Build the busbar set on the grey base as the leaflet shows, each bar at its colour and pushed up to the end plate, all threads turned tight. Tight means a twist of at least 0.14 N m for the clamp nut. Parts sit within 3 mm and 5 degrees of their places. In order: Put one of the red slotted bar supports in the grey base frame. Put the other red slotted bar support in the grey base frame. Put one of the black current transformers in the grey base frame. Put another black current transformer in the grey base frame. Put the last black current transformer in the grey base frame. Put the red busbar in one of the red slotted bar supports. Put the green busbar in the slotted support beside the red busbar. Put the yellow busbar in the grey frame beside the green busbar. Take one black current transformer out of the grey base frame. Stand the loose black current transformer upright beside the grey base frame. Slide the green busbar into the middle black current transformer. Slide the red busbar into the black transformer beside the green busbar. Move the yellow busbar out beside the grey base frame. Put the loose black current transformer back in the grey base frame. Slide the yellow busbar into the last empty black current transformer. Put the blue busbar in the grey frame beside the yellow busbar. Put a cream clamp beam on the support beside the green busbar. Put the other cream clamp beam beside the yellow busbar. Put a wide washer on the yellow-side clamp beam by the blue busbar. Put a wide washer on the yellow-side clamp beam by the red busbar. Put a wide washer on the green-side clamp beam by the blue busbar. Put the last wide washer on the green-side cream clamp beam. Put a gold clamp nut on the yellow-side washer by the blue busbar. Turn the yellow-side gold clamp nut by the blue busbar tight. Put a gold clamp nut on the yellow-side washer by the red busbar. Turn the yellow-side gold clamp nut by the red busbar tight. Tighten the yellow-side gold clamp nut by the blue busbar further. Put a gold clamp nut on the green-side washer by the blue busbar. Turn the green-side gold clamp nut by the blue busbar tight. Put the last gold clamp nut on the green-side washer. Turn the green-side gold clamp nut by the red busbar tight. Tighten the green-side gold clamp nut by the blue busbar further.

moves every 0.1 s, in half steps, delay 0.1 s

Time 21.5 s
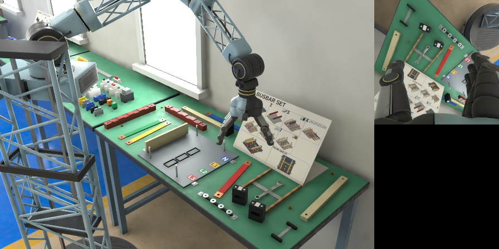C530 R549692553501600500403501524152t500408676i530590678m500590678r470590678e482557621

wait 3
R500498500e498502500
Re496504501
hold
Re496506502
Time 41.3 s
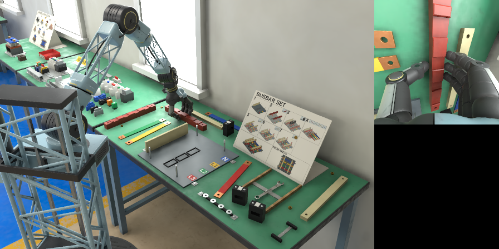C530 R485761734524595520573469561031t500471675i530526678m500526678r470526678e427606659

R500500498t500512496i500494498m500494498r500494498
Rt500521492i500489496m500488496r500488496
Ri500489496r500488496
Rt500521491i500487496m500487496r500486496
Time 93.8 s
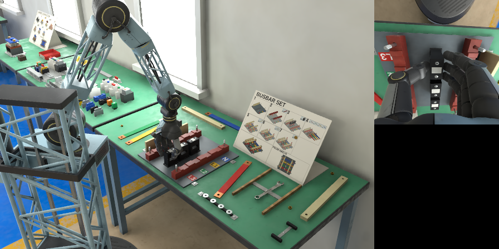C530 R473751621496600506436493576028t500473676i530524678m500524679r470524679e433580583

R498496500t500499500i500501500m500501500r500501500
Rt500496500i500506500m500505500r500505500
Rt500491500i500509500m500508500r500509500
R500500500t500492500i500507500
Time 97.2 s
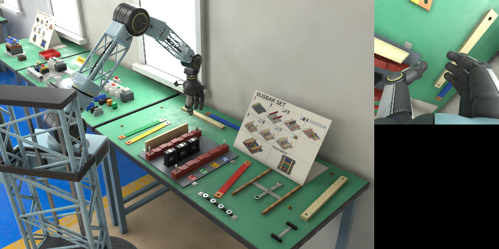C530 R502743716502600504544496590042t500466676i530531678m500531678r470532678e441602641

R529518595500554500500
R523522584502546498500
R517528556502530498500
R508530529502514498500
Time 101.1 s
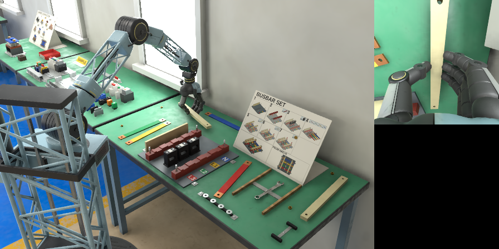C530 R497759739503600502589497545024t500475675i530523678m500523678r470523678e436621666

hold
hold
R500500500
R500504500
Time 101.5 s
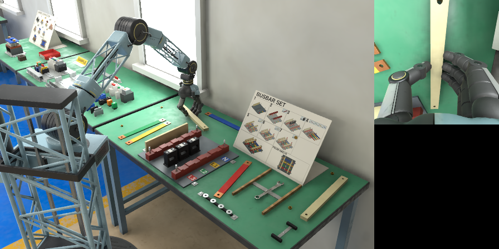C530 R496761739503600502590497543024t500475675i530523678m500523678r470523678e436621667

R498506500
R498506500
hold
hold
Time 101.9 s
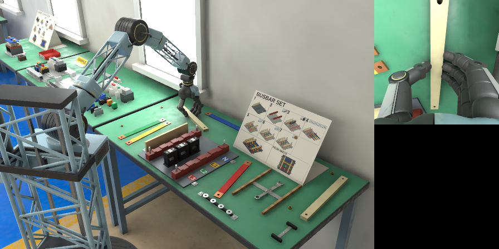C530 R496763739503600502590497543024t500475675i530523678m500523678r470523678e436622668

hold
R500500498t500512496i500494498m500493498r500494498
Rt500501500i500499500m500499500r500499500
Rt500499500i500501500m500501500r500501500
hold
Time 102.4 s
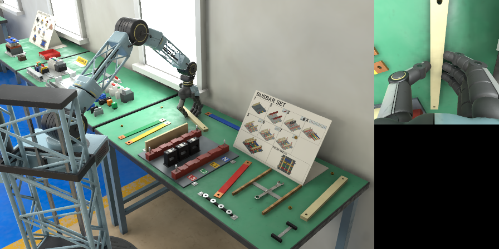C530 R496763739503600502590497543027t500473676i530524678m500524678r470524678e436622668

Rt500500499i500501500m500501500r500501500
Ri500501500m500501500r500501500
Rt500496500i500505500m500505500r500505500
Rt500494500i500506500m500506500r500505500
hold
Rt500497500r500502500
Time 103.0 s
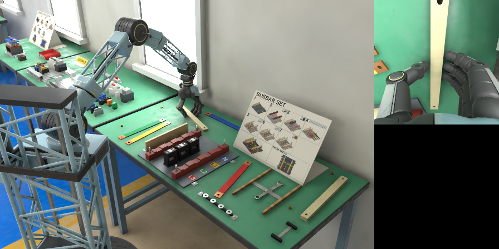C530 R496763739503600502590497543037t500469676i530529678m500529678r470529678e436622668

R500500500
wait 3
R504480499
R510462497t500501500i500499500m500499500r500499500
R534460485500496500500
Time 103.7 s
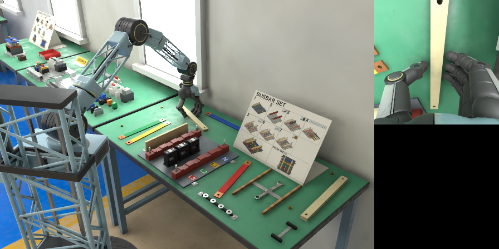C530 R497760739503600502590497543040t500467676i530530678m500531678r470530678e435620667

R561476474500490500500
R582488465498488502500
R588490460498486502500
R590488460498486502500
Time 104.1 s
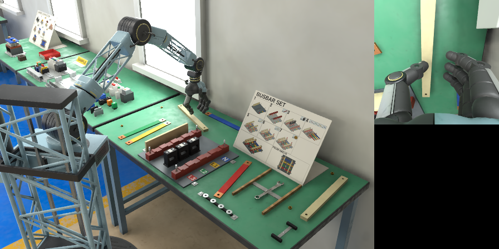C530 R508755734502600502588497548038t500468676i530530678m500530678r470529678e441621663

R592488462500486502500
R592492462500486502500
R590492460498486500500
R584492463498486500500
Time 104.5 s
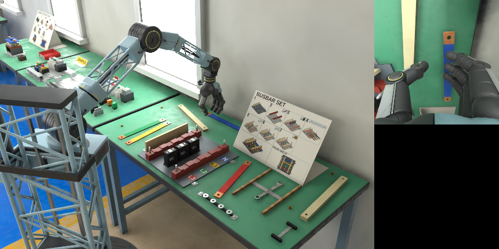C530 R530753724500600501581499558038t500468676i530530678m500530678r470529678e455629656

R573492470500488500500
R551504477500492500500
R530514486500496500500
R513512494
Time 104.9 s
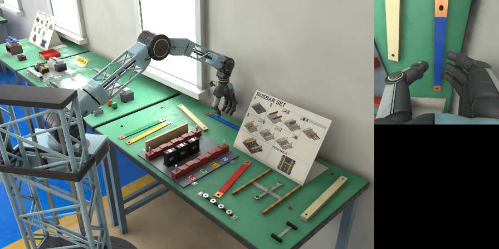C530 R543753718499600500577500564038t500468676i530530678m500530678r470529678e462636653

hold
R500498500
hold
hold
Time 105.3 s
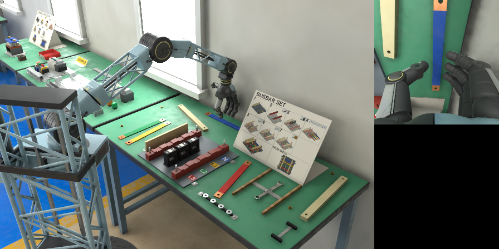C530 R544754718500600500576500564038t500468676i530530678m500530678r470529678e462636652

hold
hold
R500520502
R498538502
R498542502
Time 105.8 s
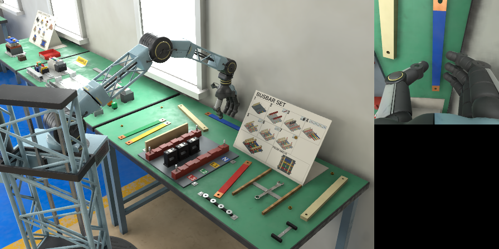C530 R544755718500600500576500564038t500468676i530530678m500530678r470529678e462637653

R498532502
R500522502500498498500
R500516500
R498508500500500500500
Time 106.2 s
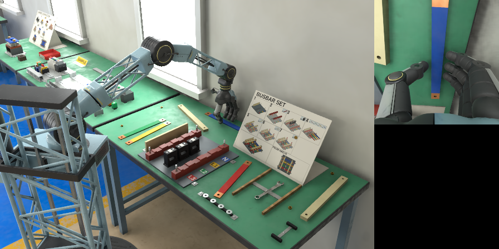C530 R544763719500600500576500565038t500468676i530530678m500530678r470529678e464641654

R498504498
hold
hold
Rt500503500i500497500m500496500r500497500
Rt500506500i500493500m500493500r500493500
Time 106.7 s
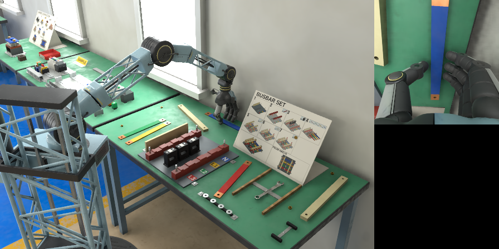C530 R544763719500600500576499565038t500468676i530529678m500530678r470529678e464641654

Rt500509500i500490500m500490500r500490500
Rt500511500i500490500m500490500r500490500
Rt500507498i500497499m500497499r500497499
Rt500502499i500501499m500500499r500500499
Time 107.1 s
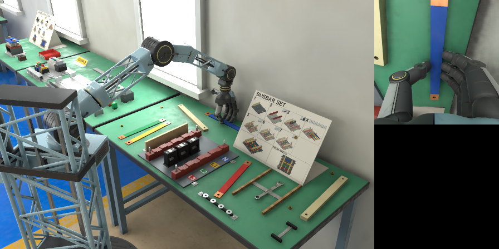C530 R544763719500600500576500565020t500477675i530521678m500521678r470521678e464641654

Rt500505499i500497499m500497499r500496499
hold
Rm500496500
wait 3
R493506493
R482506482
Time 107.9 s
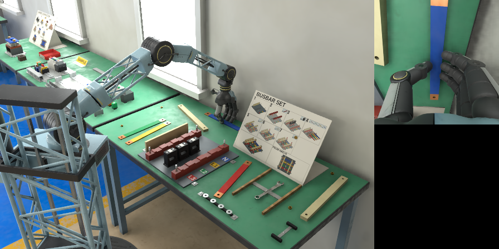C530 R544763718500600500576500565018t500478676i530519678m500520678r470520678e463641654

R468506470
R461506465
R463506466
R470506472
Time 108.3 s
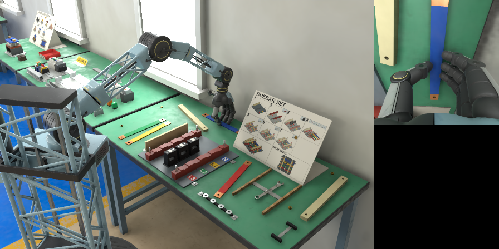C530 R538763713501600500576499565018t500478676i530520678m500520678r470520678e460632651

R479506479
hold
hold
hold
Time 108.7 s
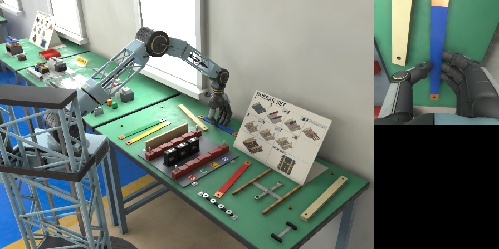C530 R535763710501600500576499565018t500478676i530520678m500520678r470520678e459629650

R498504498t500502499i500498500r500498499
Rt500501500i500499500m500499500r500499500
R498502498t500499500i500501500m500501500r500501500
hold
R500502500t500499500i500501500m500501500r500501500
R500500500t500498500i500502500m500502500r500502500
Rt500496500i500504500m500504500r500504500
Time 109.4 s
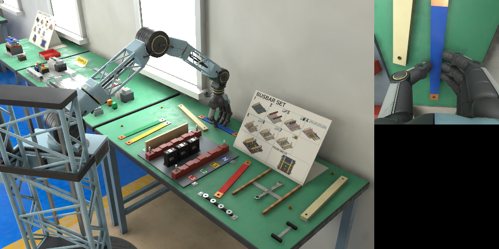C530 R535763710500600500576500565020t500477676i530521678m500521678r470521678e459629650

R500498500t500492500i500507500m500507500r500507500
R500498500t500492500i500505500m500505500
Rt500496500
Rr500501500
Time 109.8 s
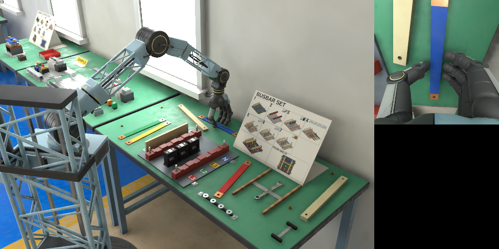C530 R535763710500600500576500565033t500470676i530527678m500527678r470527678e459629650

Ri500501500
R500496500
R500480500
R500464500
R500458500
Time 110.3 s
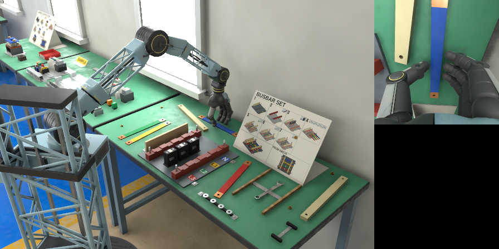C530 R535760710500600500576500565034t500470676i530528678m500527678r470528678e459628650

R498464500
R500480500
R500492500
hold
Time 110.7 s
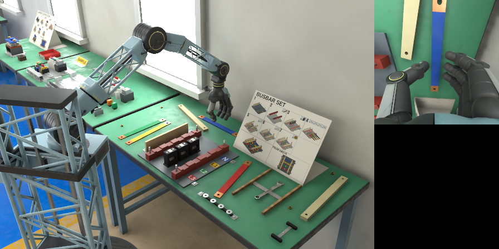C530 R535754710500600500576500565034t500470676i530528678m500527678r470528678e457624649

hold
Ri500501500m500501500r500501500
Rt500491504i500513503m500509503r500513503
Rt500472507i500545504m500529505r500545504
Rt500451504i500577491m500543503r500576491
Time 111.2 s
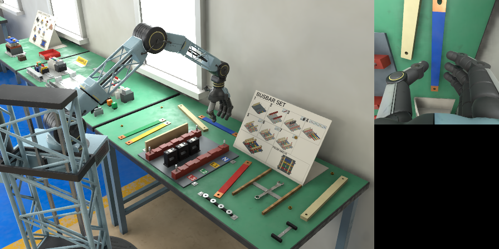C530 R535754710500600500576500565044t500466678i530536680m500533680r470535680e457624649

Rt500447497i500572482m500551497r500572482
Rt500464494m500537494r500545481
Rt500480494i500518488m500520495r500517489
Rt500489496i500512491r500513490
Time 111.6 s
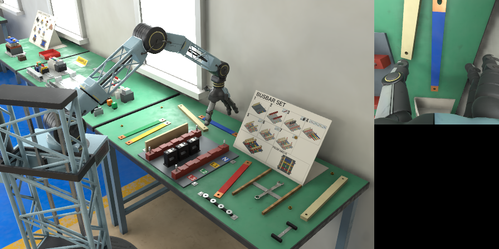C530 R535754710500600500576500565149t500414679i530613666m500587679r470613666e457624649

Rt500494498i500510492r500511491
R498496496500502500500t500500499m500499500r500508494
R490484483500512500500t500506500m500495500
R482468468500522500500t500508500m500492500
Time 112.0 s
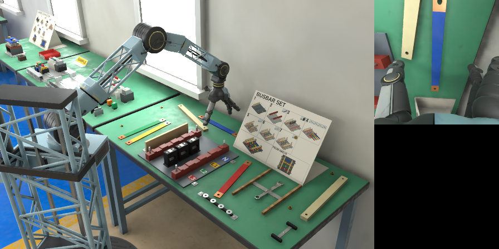C530 R534753709500600500577500564152t500409677i530624657m500589678r470624658e457624648

R471450449500534500500t500509499m500490499
R465440434500544500500t500510499m500490499
R465442418498548500500t500509499m500490499e458426457
R472450409498546502500t500507500m500490500e462434453
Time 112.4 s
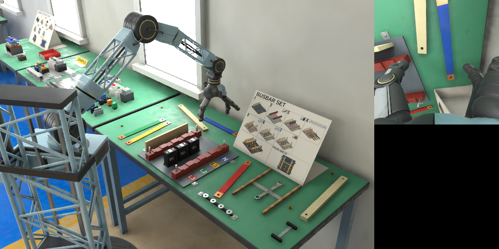C530 R528743697501600501592499540132t500421676i530625657m500576678r470625657e450611644

R483462399498542502500t500506500m500490500
R490472394498540502500t500506500m500489501
R496484392498536502500t500507499m500489500
R502492391498530502500t500508499m500489500
